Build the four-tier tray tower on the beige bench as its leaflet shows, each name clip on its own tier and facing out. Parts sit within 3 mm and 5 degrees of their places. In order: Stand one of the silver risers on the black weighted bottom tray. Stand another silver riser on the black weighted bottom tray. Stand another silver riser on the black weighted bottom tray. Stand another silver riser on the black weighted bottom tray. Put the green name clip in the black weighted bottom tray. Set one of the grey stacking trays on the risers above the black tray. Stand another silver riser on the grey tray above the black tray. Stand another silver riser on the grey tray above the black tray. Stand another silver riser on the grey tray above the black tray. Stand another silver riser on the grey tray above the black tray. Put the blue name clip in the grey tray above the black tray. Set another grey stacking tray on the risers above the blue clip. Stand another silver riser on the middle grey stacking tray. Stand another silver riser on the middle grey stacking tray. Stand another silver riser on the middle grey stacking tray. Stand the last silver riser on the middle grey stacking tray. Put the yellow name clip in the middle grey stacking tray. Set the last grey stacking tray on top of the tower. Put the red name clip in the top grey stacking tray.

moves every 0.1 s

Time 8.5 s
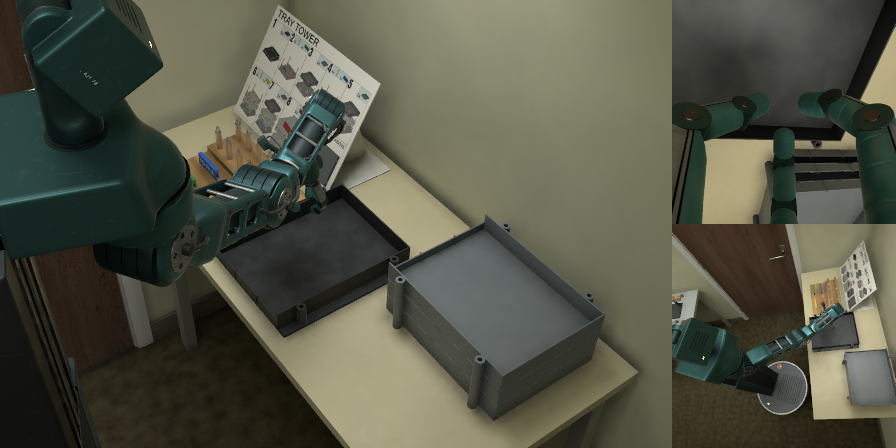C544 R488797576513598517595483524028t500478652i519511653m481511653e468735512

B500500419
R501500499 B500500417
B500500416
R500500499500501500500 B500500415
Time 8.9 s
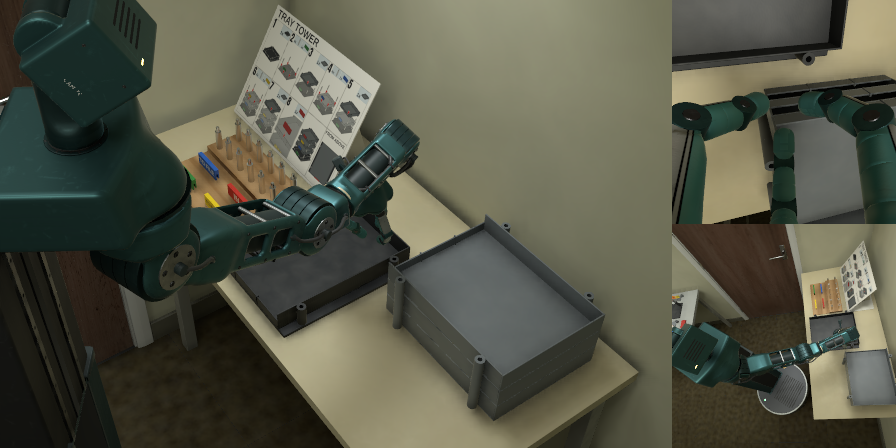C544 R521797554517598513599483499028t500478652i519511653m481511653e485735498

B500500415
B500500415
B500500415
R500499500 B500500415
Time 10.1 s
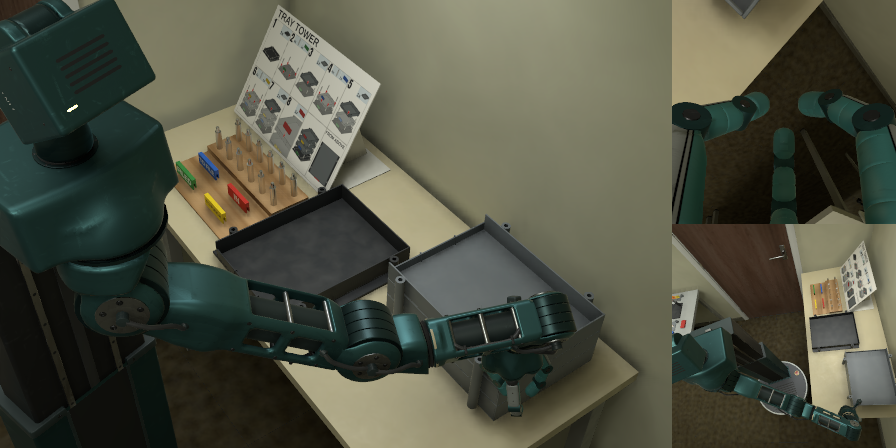C544 R573797457521598498572483433028t500478652i519511653m481511653e508736438

B500500437
B500500441
B500500445
B500500450
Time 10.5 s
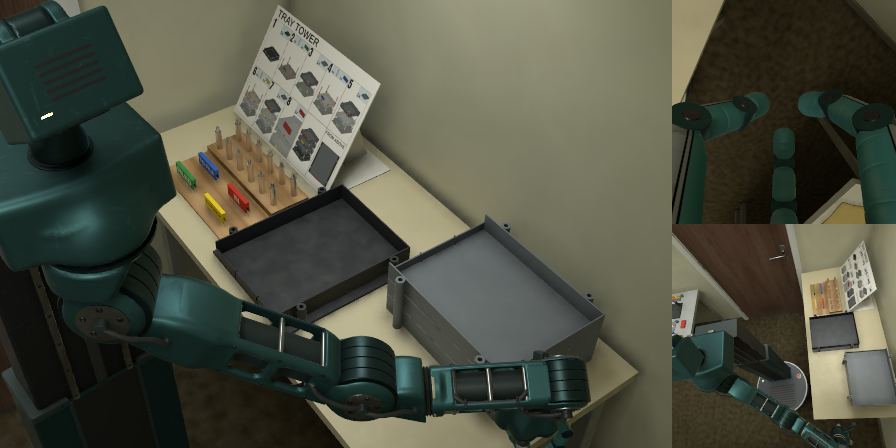C544 R574797430520598494559483421028t500478652i519511653m481511653e507735422

B500500454
B500500458
R500500501 B500500463
B500500468
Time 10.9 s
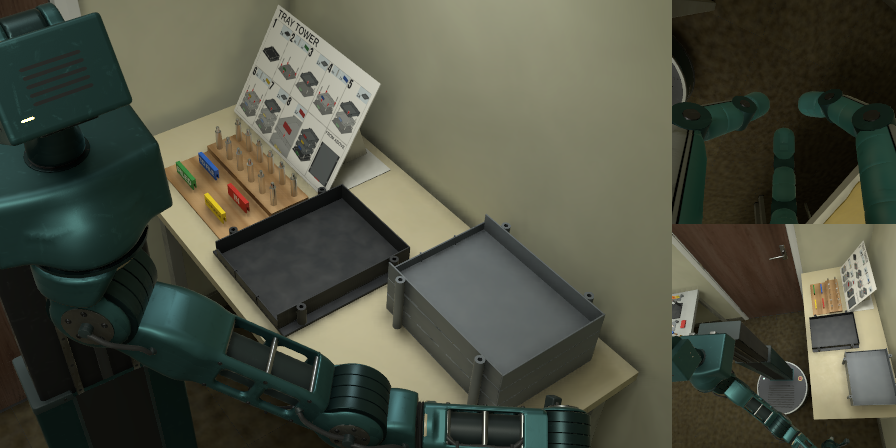C544 R572797411520598492549483414028t500478652i519511653m481511653e504735411

B500500474
B500500479
B500500485
R500500501500499499500 B500500490
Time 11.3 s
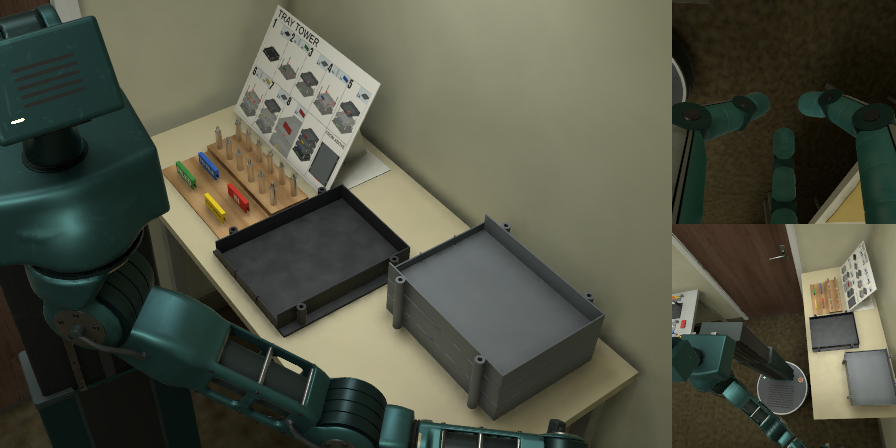C544 R570797402519598491544483412028t500478652i519511653m481511653e502735406

B500500495
B497500499
B491500500
B482500500
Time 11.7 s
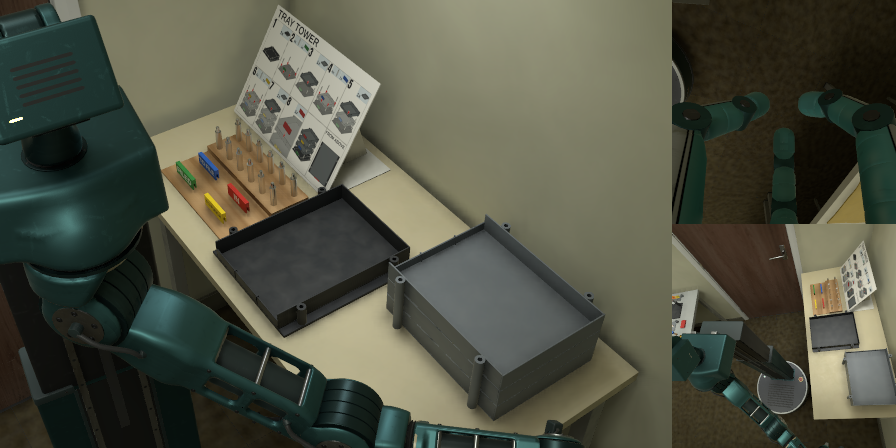C544 R569798403520598491544483412028t500478652i519511653m481511653e501736407

B473500501
B465500501
B458500501
R499499502 B452500500
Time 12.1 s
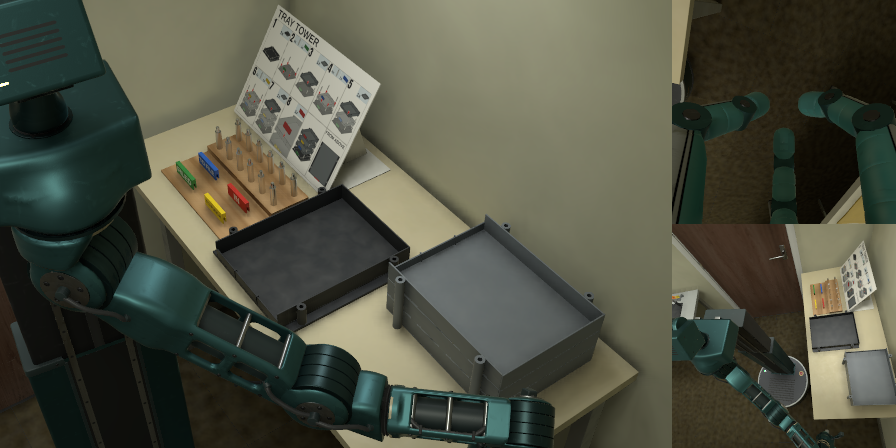C544 R561797419520598491544483412028t500478652i519511653m481511653e494736420

B446500500
B441500500
B436500500
B433500501
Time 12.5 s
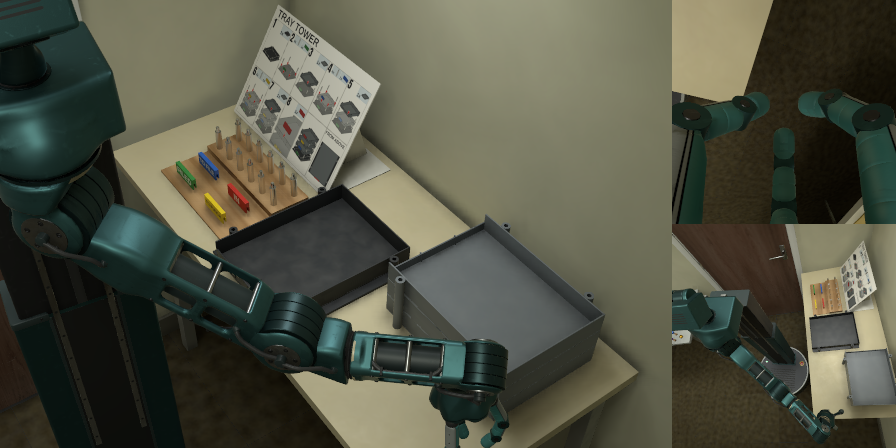C544 R549797443520598491544483412028t500478652i519511653m481511653e483736443

B432500501
B431500500
B431500500
B432500500
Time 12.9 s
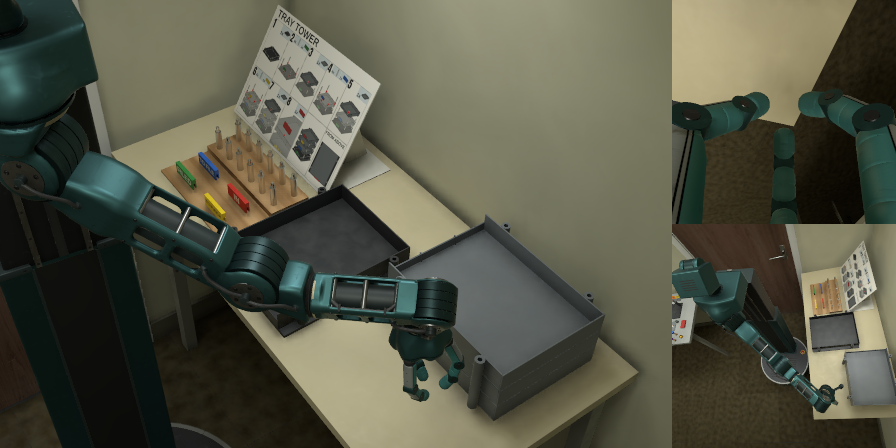C544 R537797467520598491544483412028t500478652i519511653m481511653e469736470

B435500501
B437500501
B442500500
B448500500
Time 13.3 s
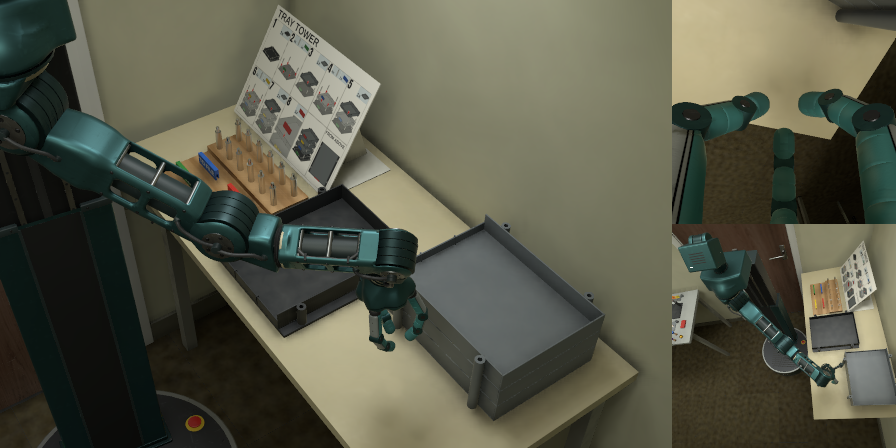C544 R524797495520598490544482412028t500478652i519511653m481511653e457736495

B454500500
B461500500
B468500500
B476500500
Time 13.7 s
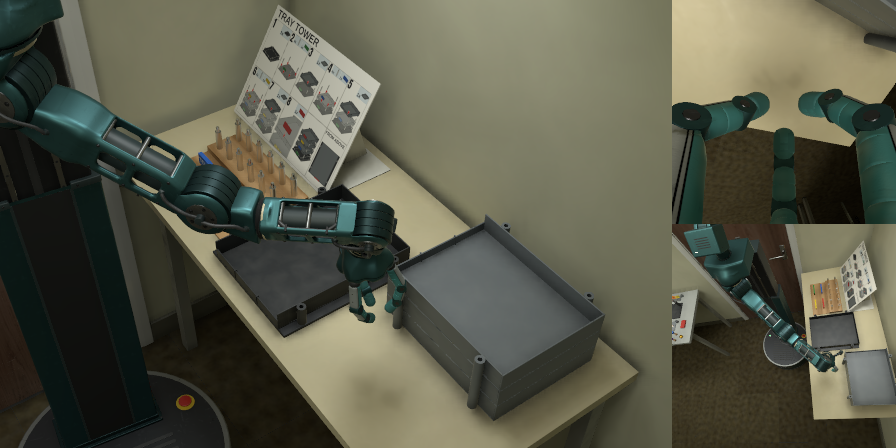C544 R516797509520598490544482412028t500478652i519511653m481511653e449736511

B485500500
B493500500
B499500504
B501500512
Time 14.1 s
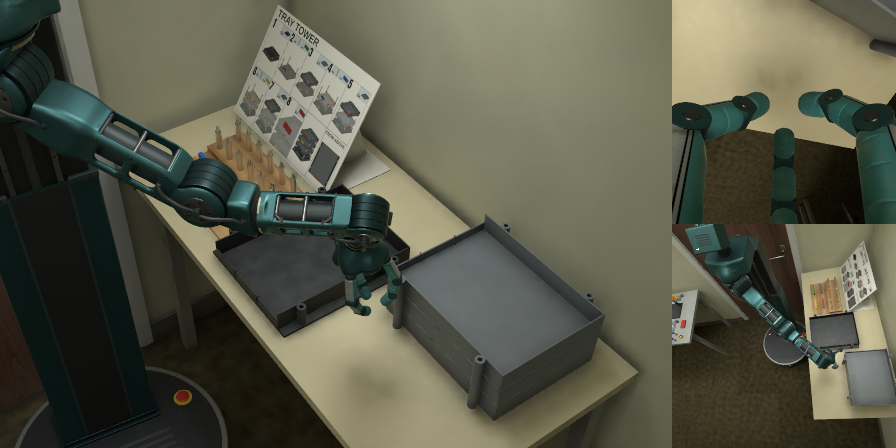C544 R515797513520598491545482412028t500478652i519511653m481511653e447736515

B500500522
B500500531
R500499503 B500500540
B500500549
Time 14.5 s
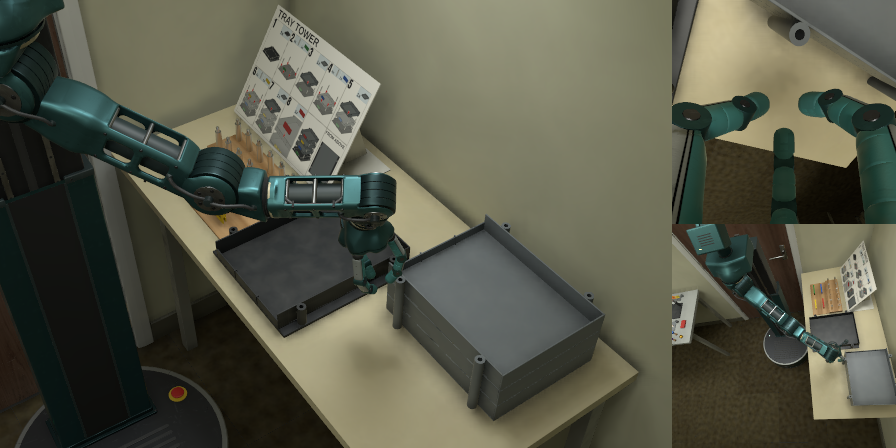C544 R518797529521598493554483418028t500478652i519511653m481511653e450736522

R500500501 B500500556
B500500562
B500500568
B500500573
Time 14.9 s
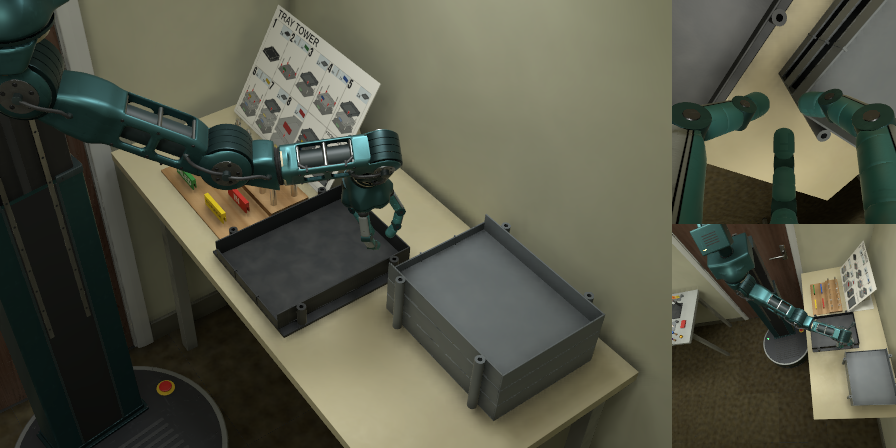C544 R519797559522598497569483430028t500478652i519511653m481511653e453736539

B500500576
B500500578
R500500500 B500500580
B500500580
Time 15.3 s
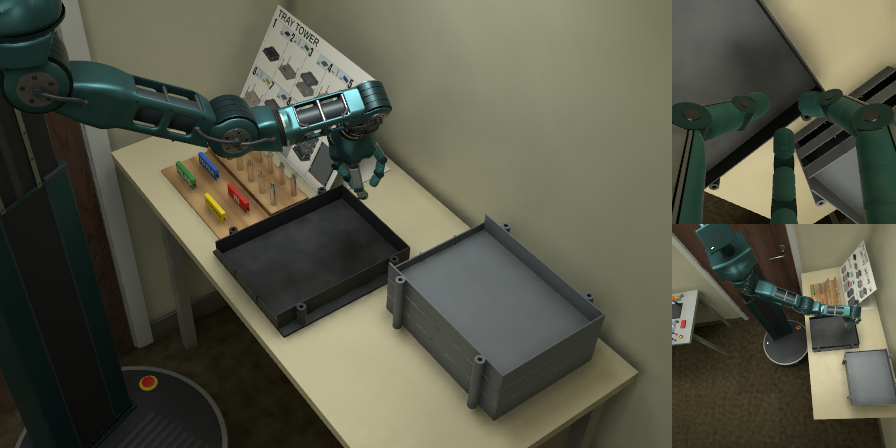C544 R513797591522598502582483446028t500478652i519511653m481511653e452736559

B500500579
B500500577
B500500572
B500500568
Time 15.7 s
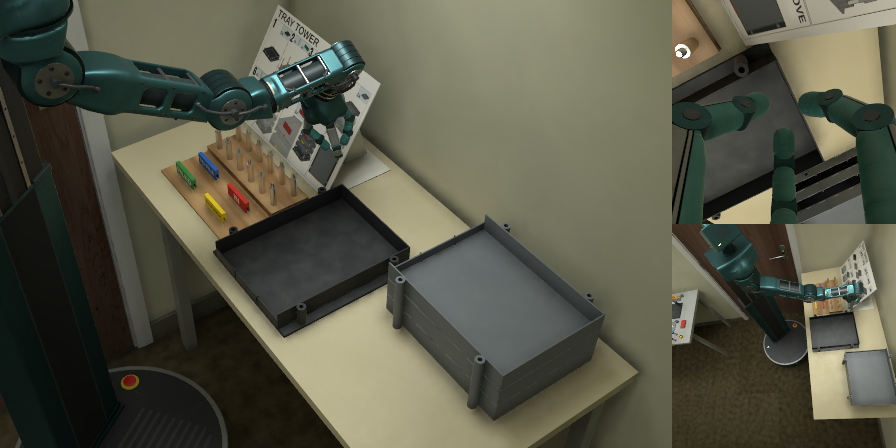C544 R497797628521598507593483469028t500478652i519511653m481511653e447736579

B500500562
B500500555
B500500548
B500500540
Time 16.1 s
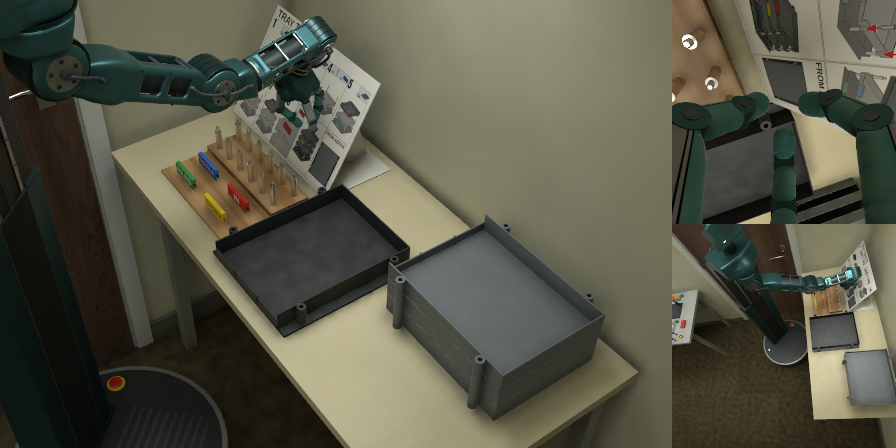C544 R482797648519598511597482484028t500478652i519511653m481511653e440736593

R500500499 B500500530
B500500521
R501499498 B500500512
hold
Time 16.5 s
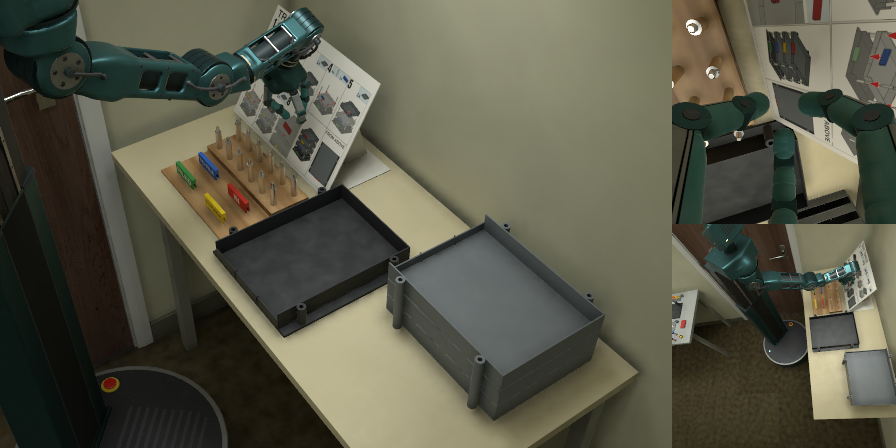C544 R476797654519598512598482490028t500478652i519511653m481511653e437736598

R501500499
hold
hold
hold
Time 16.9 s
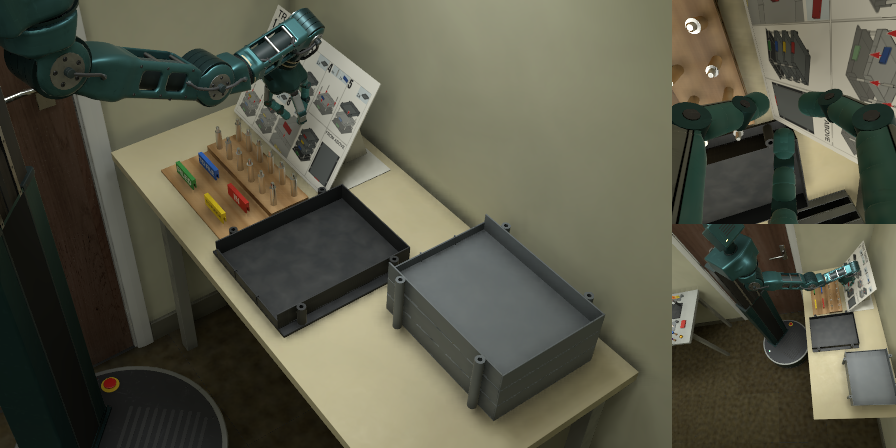C544 R477797654519598512598483490028t500478652i519511653m481511653e437736598

R501503498500494498500
R503507496499487496500
R505511494499479495500
R506513493499473493500
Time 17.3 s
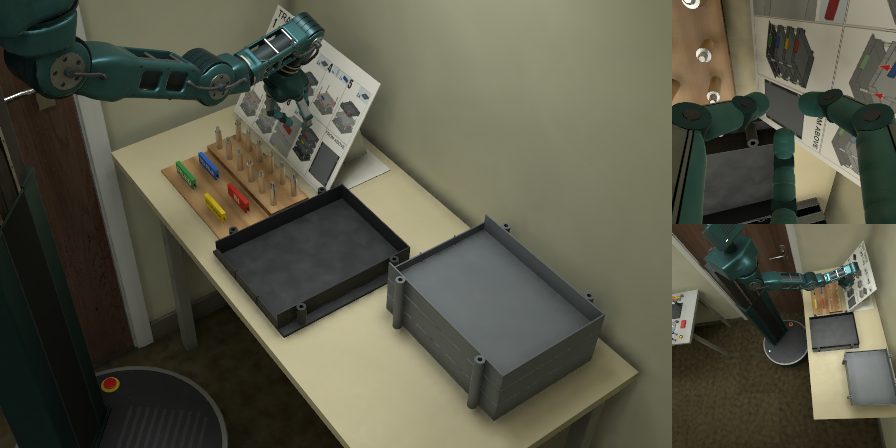C544 R479801652521596516596476514028t500478652i519511653m481511653e437736598

R507514492498470492500
R507514491497468492500
R506512490496467493500
R505511489495467494500
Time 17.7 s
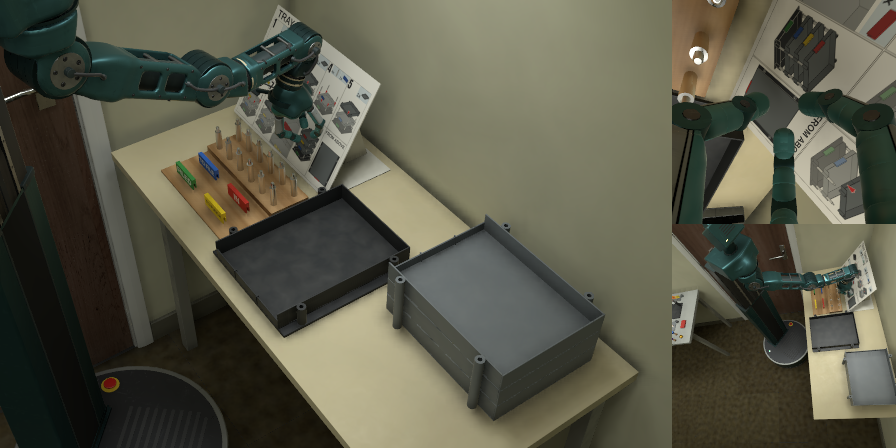C544 R482807648523595523575468558028t500478652i519511653m481511653e437737598

R504509488494467495500
R503507487493467496500
R502505486492467497500
R501504485491467499500
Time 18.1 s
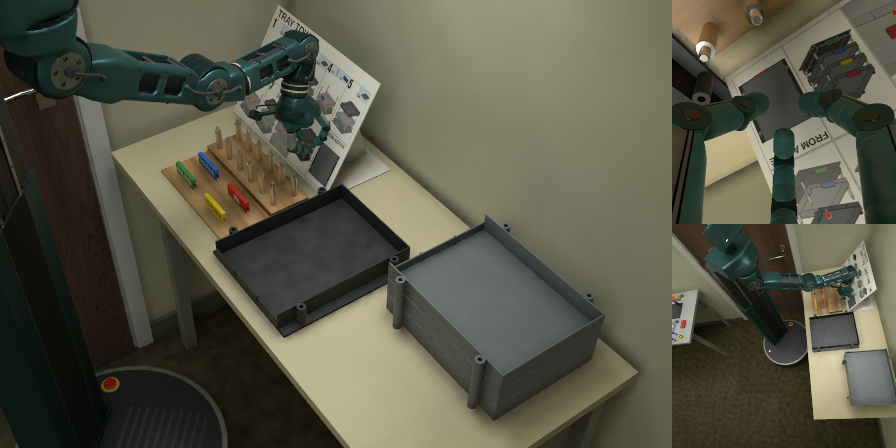C544 R483810642516596522535473590028t500478652i519511653m481511653e435739597

R499502483491468500500
R498501482491468500500
R497501482490468501500
R497501481489468502500
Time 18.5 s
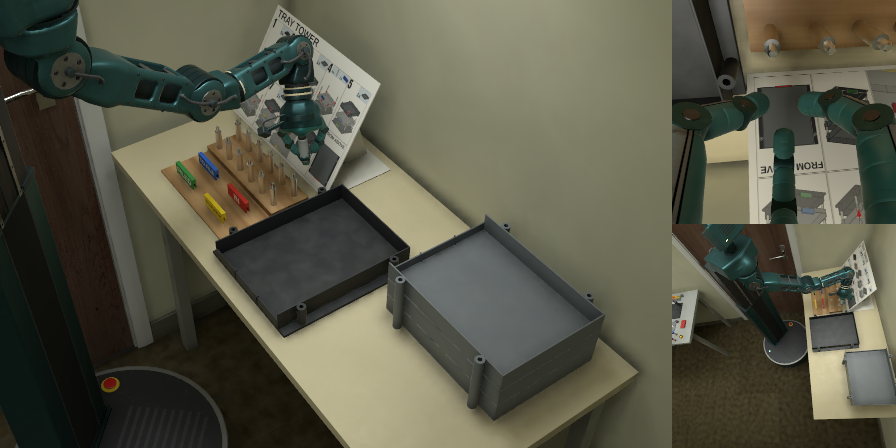C544 R482810634505599513488487598028t500478652i519511653m481511653e433744595

R496502481490469502500
R495504482491472501500
R496504487493479501500
R497503491495486501500
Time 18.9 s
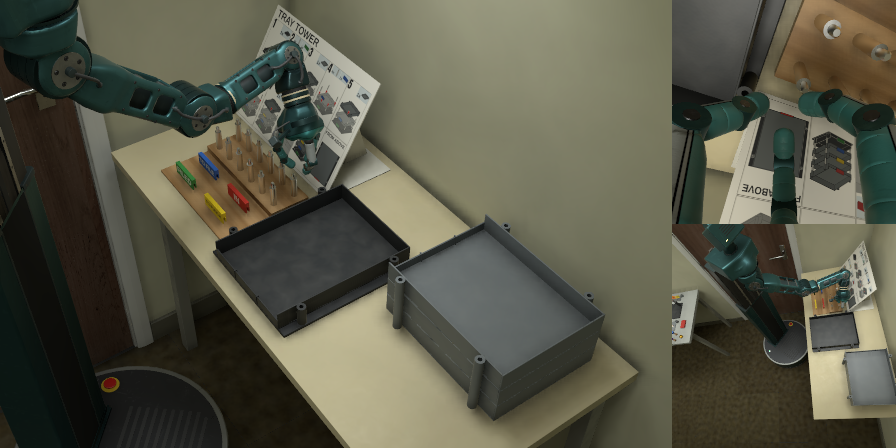C544 R480812626500600502453498588028t500478652i519511653m481511653e428750592

R499502495497492500500
hold
hold
hold
hold
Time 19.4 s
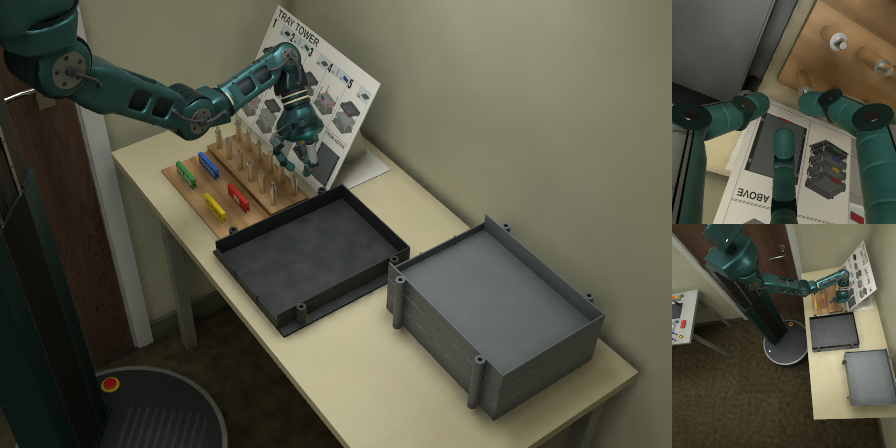C544 R480812626500600500449500586028t500478652i519511653m481511653e427751591

R495502503
R490505506
R489507506
R491507505
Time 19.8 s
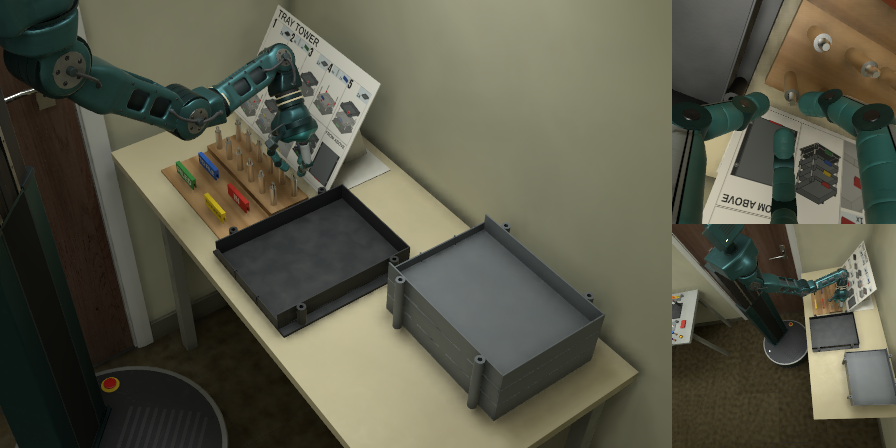C544 R476814628500600500449500586028t500478652i519511653m481511653e425752592

R495505503
hold
hold
hold
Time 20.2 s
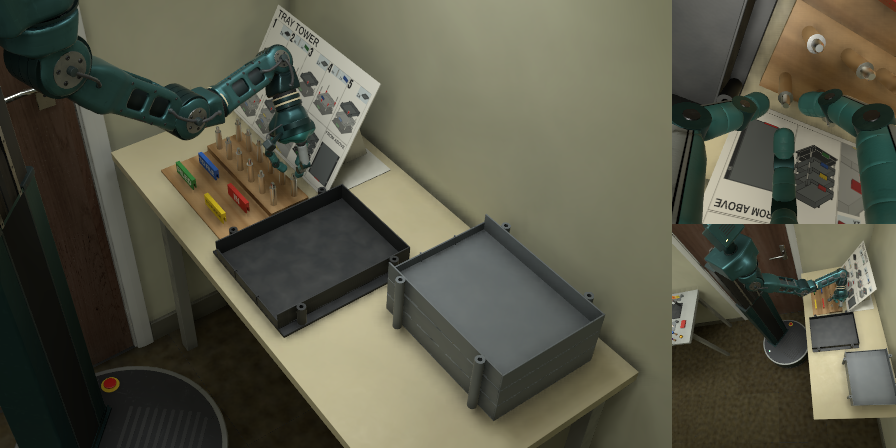C544 R476815628500600500449500586028t500478652i519511653m481511653e425752592

R499506500
R499513500
R499518500
R500519500
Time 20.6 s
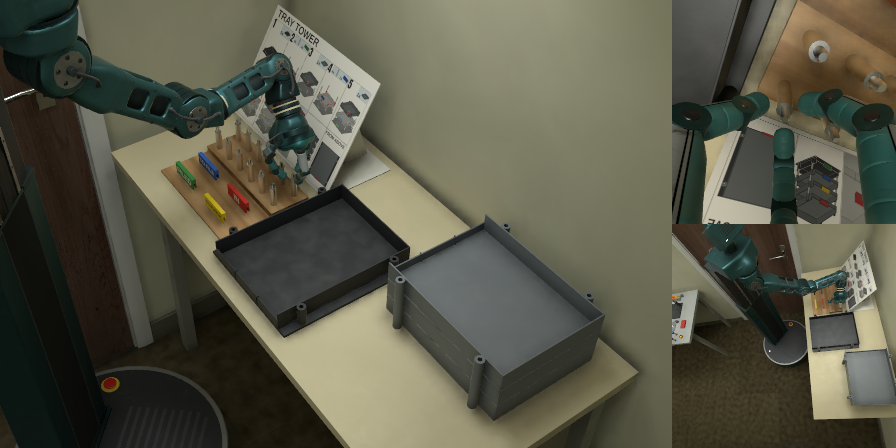C544 R475821628500600500449500586028t500478652i519511653m481511653e425752593

R500518500
R500514500
R500507500
R500502500
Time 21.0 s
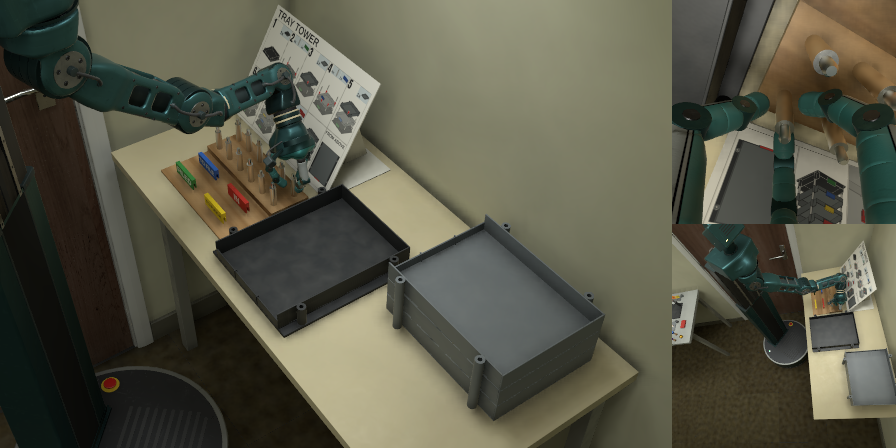C544 R475826628500600500449500586028t500478652i519511653m481511653e426750594

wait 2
Rt500502500i497499500m503499500
Rt500505500i496497500m504497500
Ri495497500m505497500
Rt500505500i495497500m505497500
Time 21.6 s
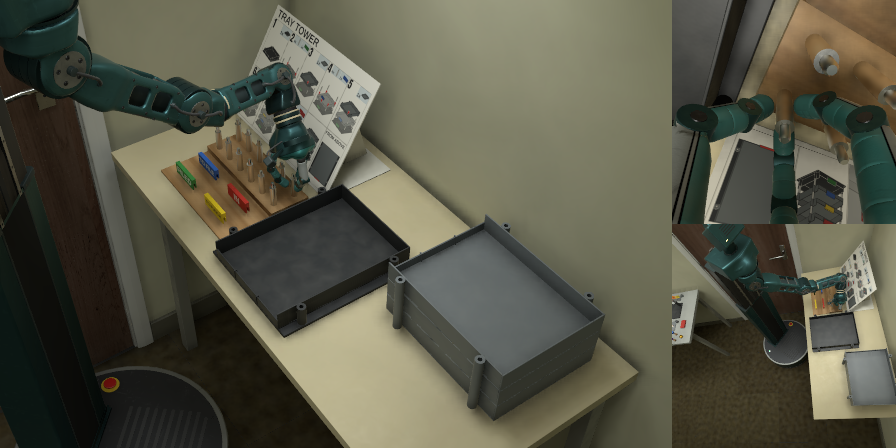C544 R475826628500600500449500586018t500482652i515509653m485509653e426750594

Rt500505500i495497500m505497500
Rt500505500i495497500m505497500
Rt500505500i497498499m501499499
Rt500502498i495497497m505497497
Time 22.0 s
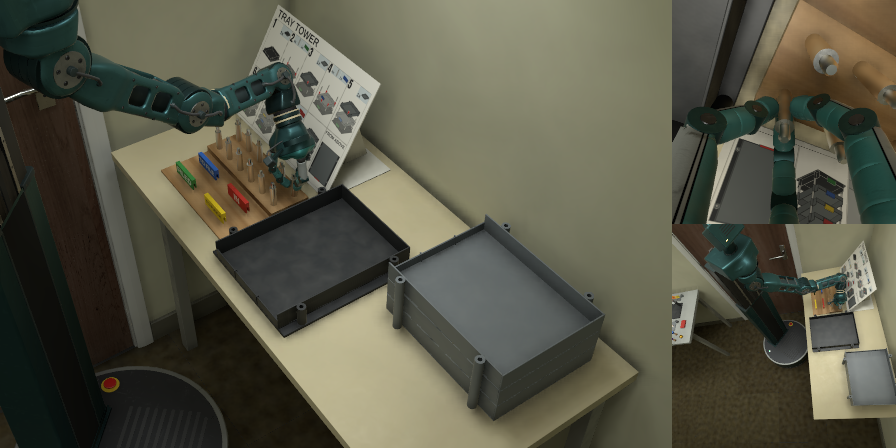C544 R475826628500600500449500586012t500486653i512507653m487507653e426750594

Rt500507496i489494493m511493493
Rt500511494i484491490m517490490
Rt500512494i483491490m517490490
hold
hold
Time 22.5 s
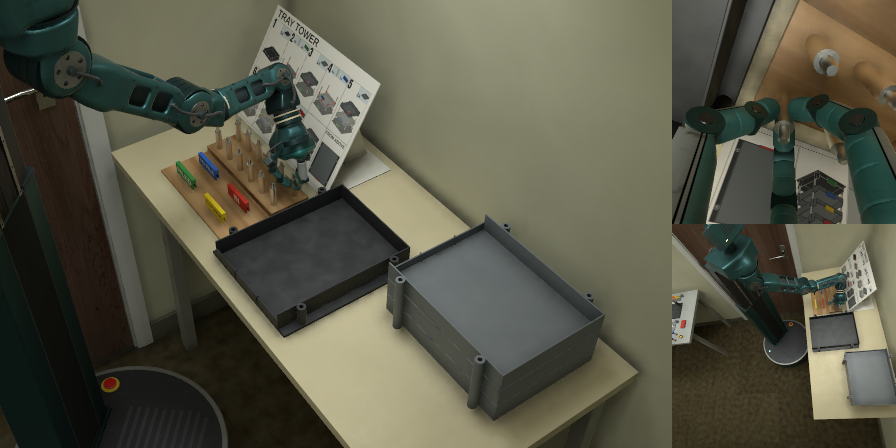C544 R475826628500600500449500586010t500487652i511506652m489507652e426750594

R500490500
R500478500
R500465499
R501456498500499501500
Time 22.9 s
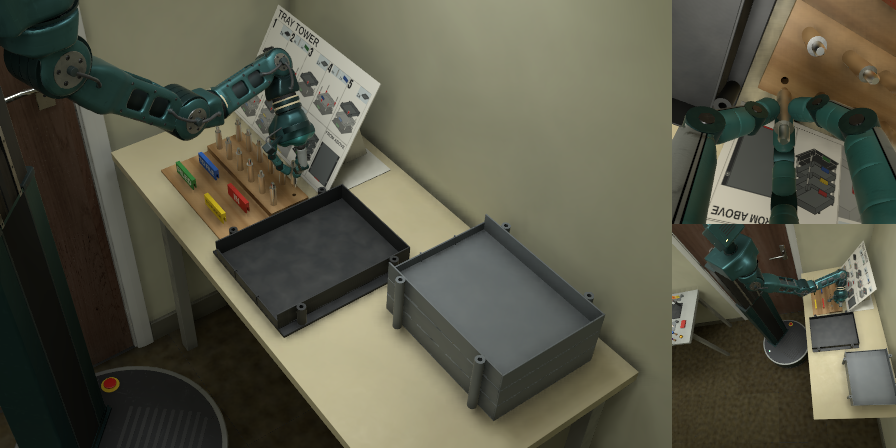C544 R475815628500600501449500586010t500487652i511506652m489507652e424752592

R509458490499492502500
R520466481498485503500
R529481471498482503500
R536493464499481503500
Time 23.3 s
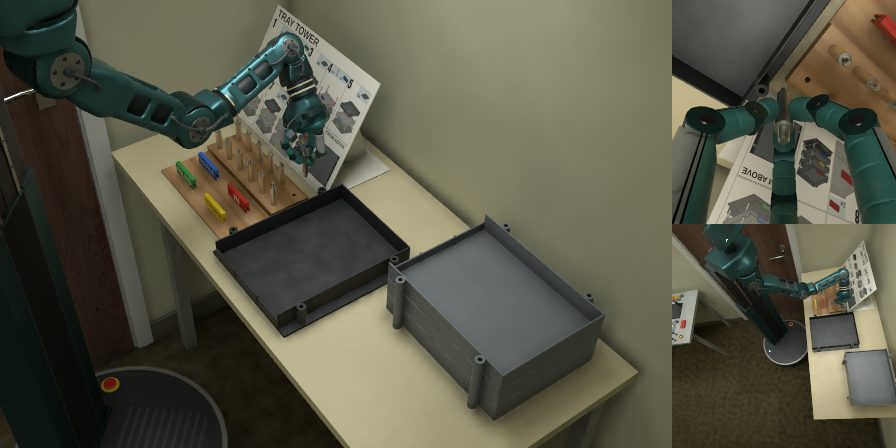C544 R485803619496600498431499572010t500487652i511506652m489507652e427754588

R537501461499482503500
R537503460500483502500
R536505460501483501500
R535505461501484500500
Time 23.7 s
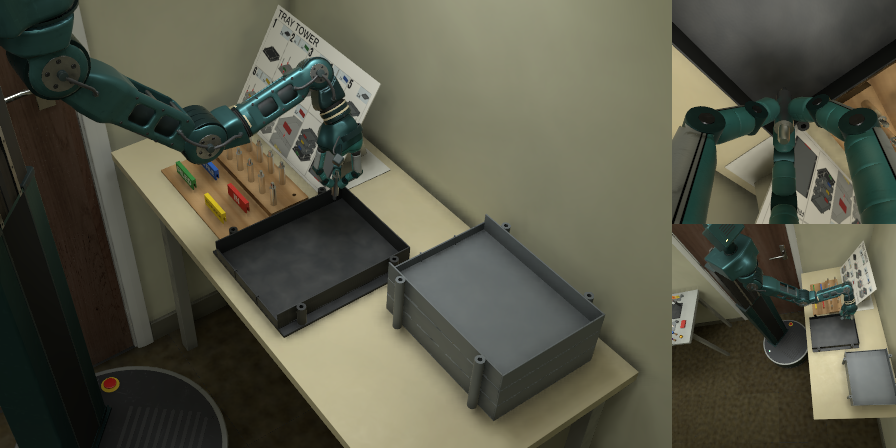C544 R501804601493600497415496552010t500487652i511506652m489507652e434755578

R535505461501484499500
R536505460502484499500
R535506459502484499500
R534506460502484498500
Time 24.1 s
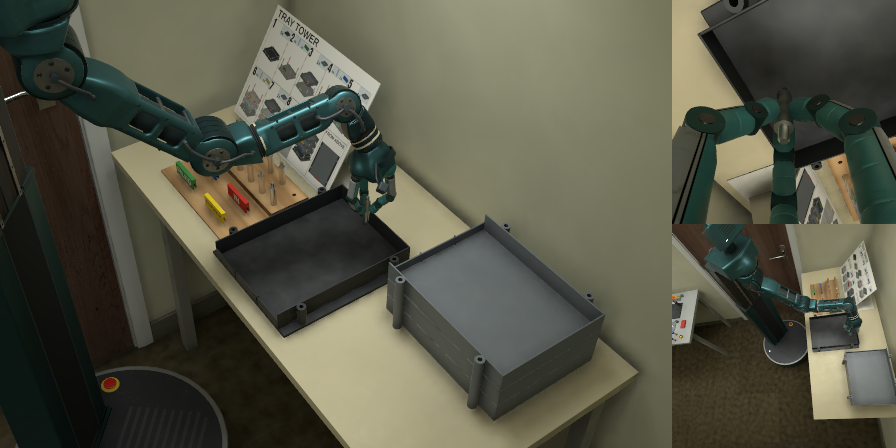C544 R517807583494600498405495529010t500487652i511506652m489507652e441754568

R532508461502485497500
R529509464502486496500
R522508472502489496500
R515506481501493497500
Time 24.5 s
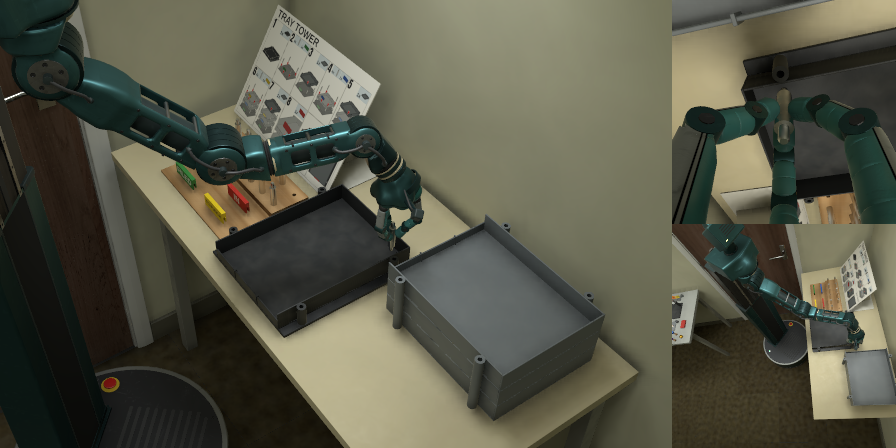C544 R528810569499600500401499511010t500487652i511506652m489507652e447751559

R507502491501497498500
hold
hold
hold
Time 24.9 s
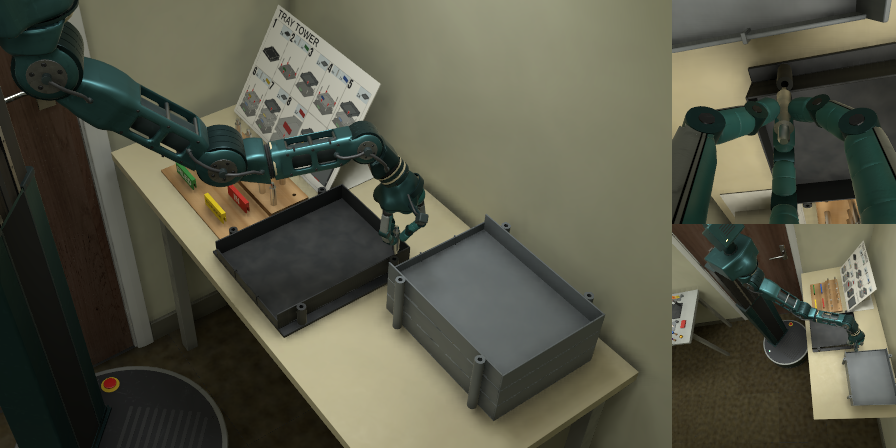C544 R530811568500600501400500509010t500487652i511506652m489507652e447751557

R500500500
R500502500
R500504500500502500500
R499505500501503500500
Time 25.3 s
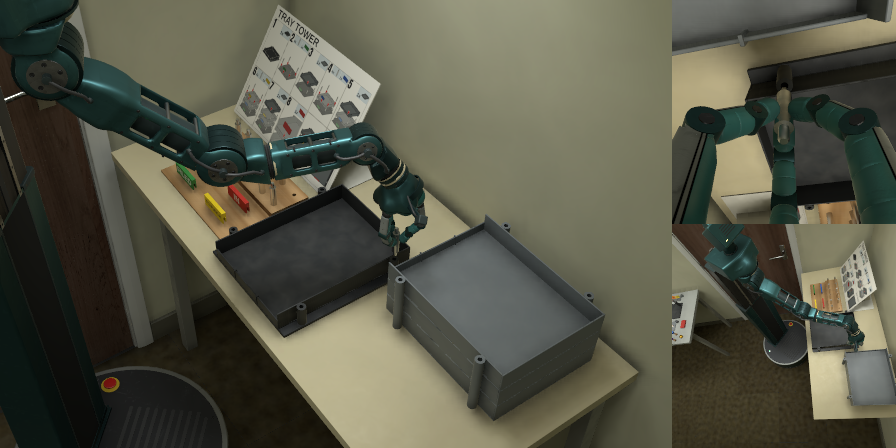C544 R530812568500600501401500511010t500487652i511506652m489507652e447751557

R499505501501503500500
R499506500500503500500
R500505500
R500504500
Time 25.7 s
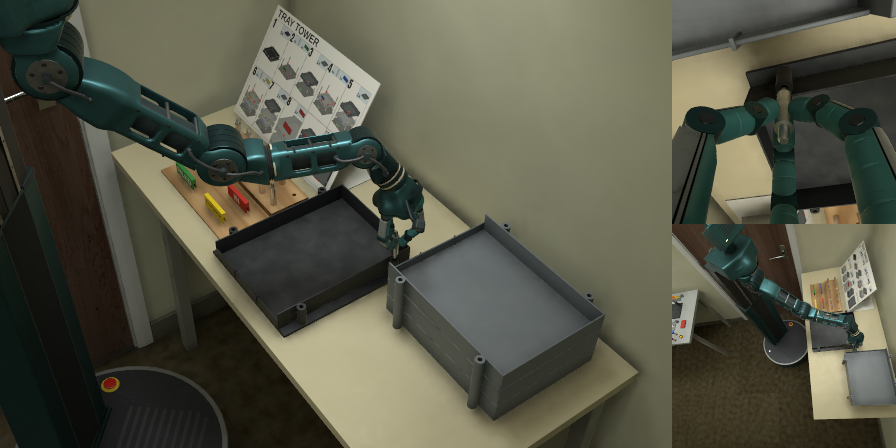C544 R529814568500600501401500514010t500487652i511506652m489507652e447751557

R500503500
R500502500
R500502500
R500502500
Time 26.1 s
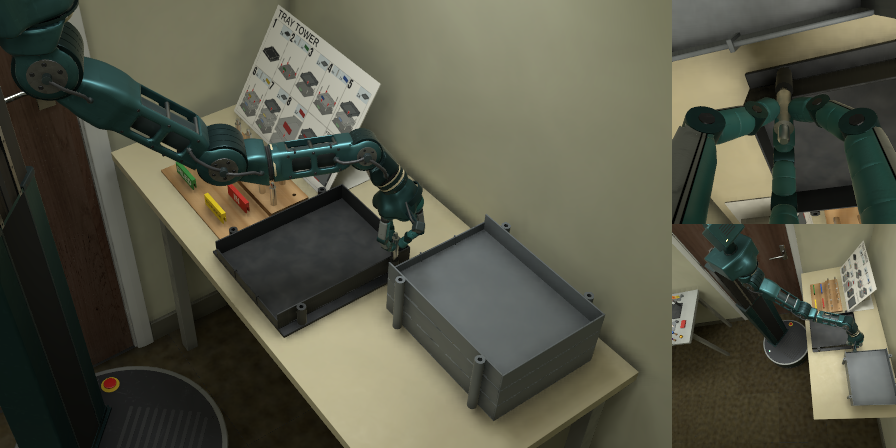C544 R529815568500600501401500514010t500487652i511506652m489507652e447750557

R500503500
R500504500
R500505500
R500505500
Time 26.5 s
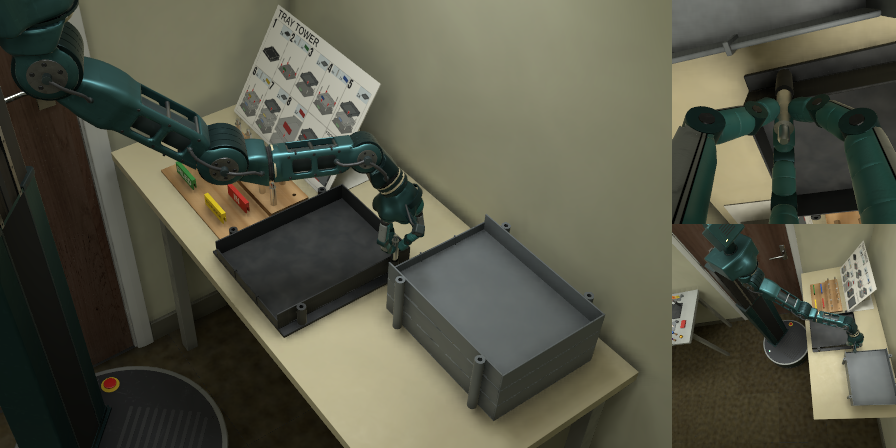C544 R529817568500600501401500514010t500487652i511506652m489507652e448750558

R500504500
R500504500
hold
hold
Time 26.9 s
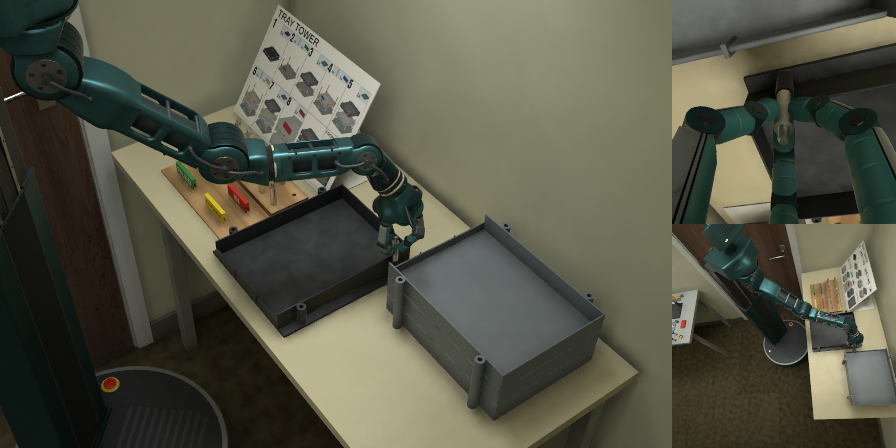C544 R529818568500600501401500514009t500487652i511506652m489507652e448750558

Rt500510495i486493492m514492492
Rt500504498i494497497m506496497
Rt500499500i501500500m499500500
Rt500499500
Rt500498500i501501500m499501500
Rt500498500i502501500m498501500
Rt500496500i504502500m496502500
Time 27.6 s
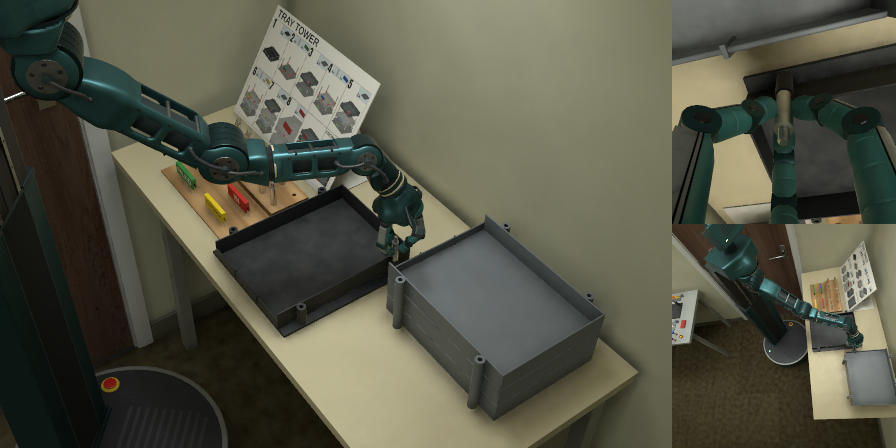C544 R529819568500600501401500514015t500484652i513508653m486508653e448750558

Rt500495500i505503500m496503500
hold
Ri502501500
hold
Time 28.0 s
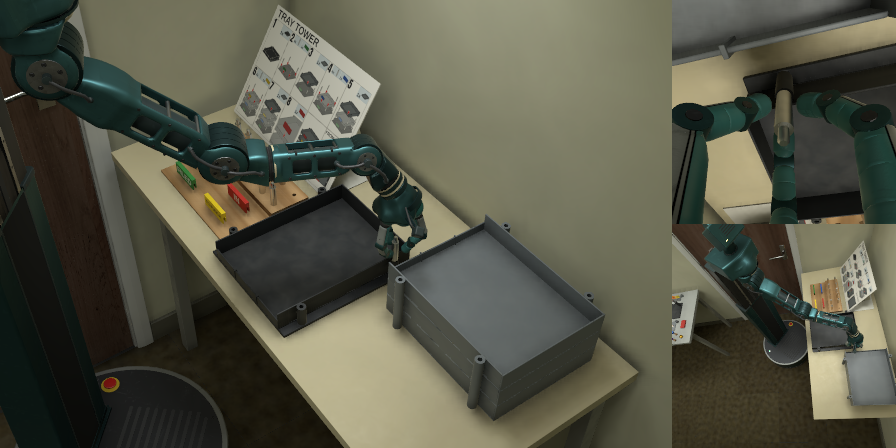C544 R529819568500600501401500514025t500480652i518510652m482510653e448750558

hold
R500489500t500498501i501501500m499501500
R499478501
R494471509499496500500t500499500
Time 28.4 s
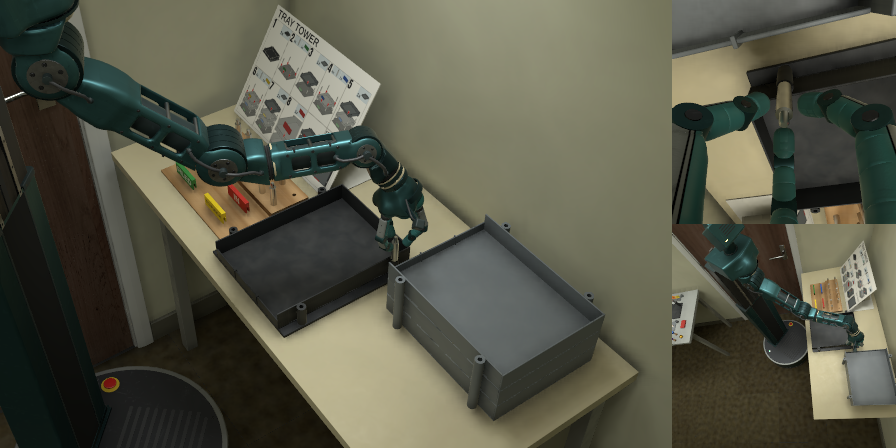C544 R529812569500600501401500514027t500478653i519511653m481511653e447751558

R487468519498491500500
R478477531497488500500
R470490540498487501500
R466499543499487501500
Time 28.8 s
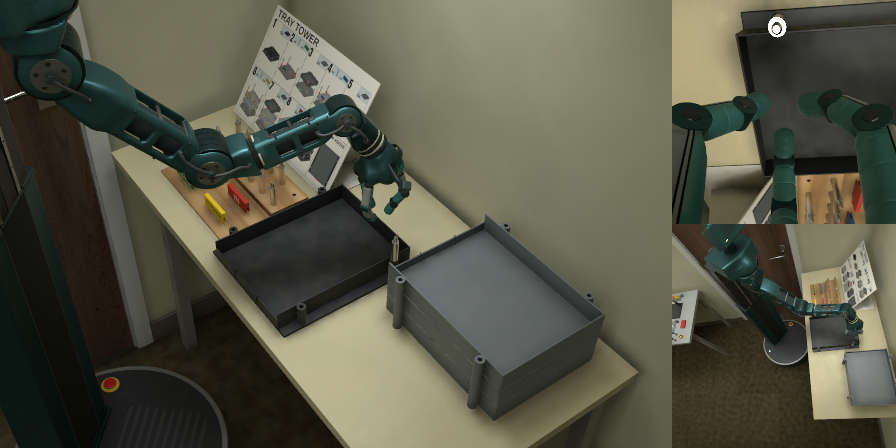C544 R518804583501600498400501495027t500478652i519511653m481511653e440756562

R465503542499488501500
R465505541500488502500
R465506541501488502500
R465507541501488502500
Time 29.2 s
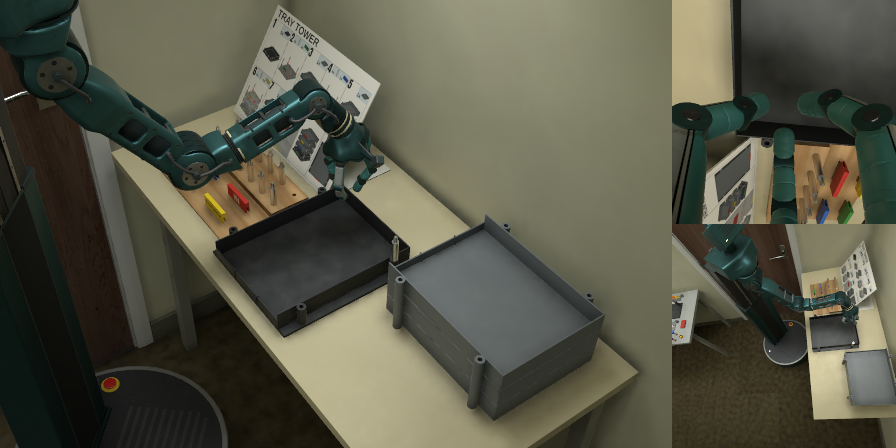C544 R503806602500600498403499477027t500478652i519511653m481511653e430762568

R464508541501488501500
R464508540501488501500
R464508540501488501500
R463508540501487501500
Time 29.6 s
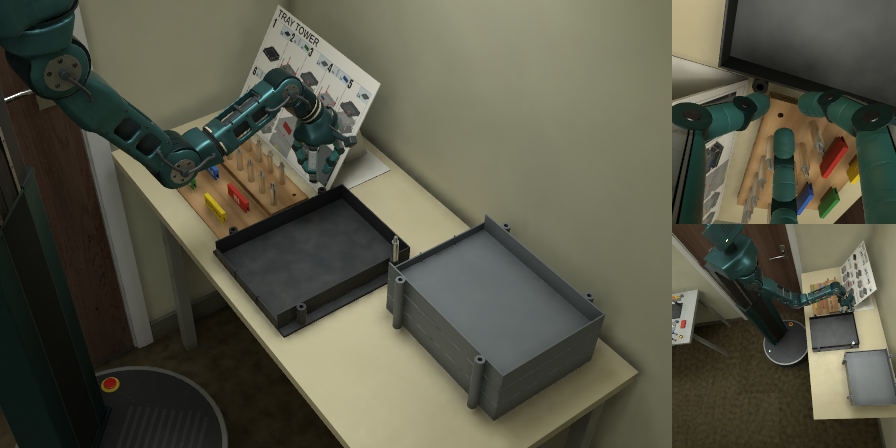C544 R486810620499600498409499459027t500478652i519511653m481511653e421765572

R463509539501487500500
R465510537502488500500
R468510535502489500500
R474508527501491500500
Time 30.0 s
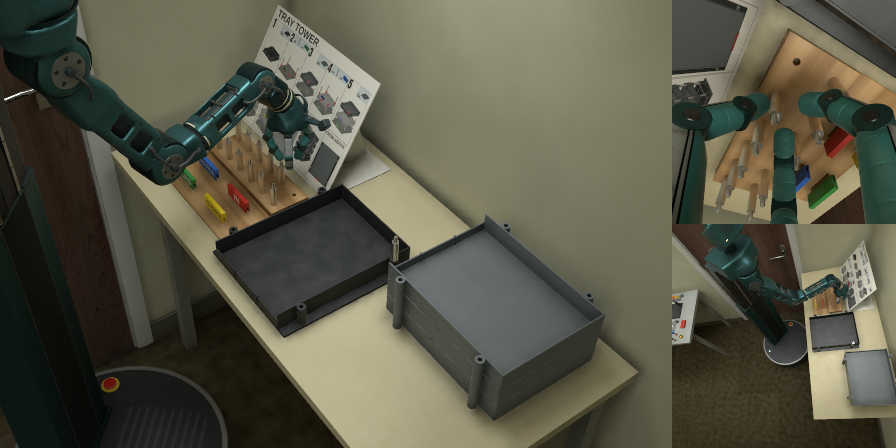C544 R471814635500600500418500443027t500478652i519511653m481511653e414767576

R482506517501494500500
R491503508
hold
hold
